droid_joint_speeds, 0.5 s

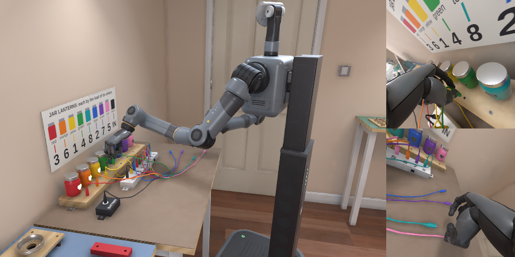R joints 18 13 -73 106 -17 -98 88, 391 60 59, 0 0 -100, 97 -22 0, 7, tips 17 30 107, 25 63 109, 6 44 75, -13 41 66. L joints 22 24 -8 78 -13 -90 81, 603 444 99, 2 5 -100, -27 -96 -5, 0, tips 25 -44 121, 25 -62 123, 6 -35 75, -12 -33 68. Torso joints 727. Base. Camera -283 1255 617, 48 -82 -31, -86 -50 1

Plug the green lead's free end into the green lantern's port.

[0.00, 0.00, 0.00, 0.00, 0.00, 0.00, 0.00, 0.93, 0.000, 0.000, 0.000, 0.000, 0.000, 0.000, 0.000, 0.000, 0.000, 0.000, 0.000, 0.000, -0.01, -0.02, -0.10, -0.06, -0.13, 0.03, 0.10, 1.00, 0.000, 0.000, 0.000, 0.000, 0.000, 0.000, 0.000, 0.000, 0.000, 0.000, 0.000, 0.000, 0.000, 0.000, 0.000, 0.000]
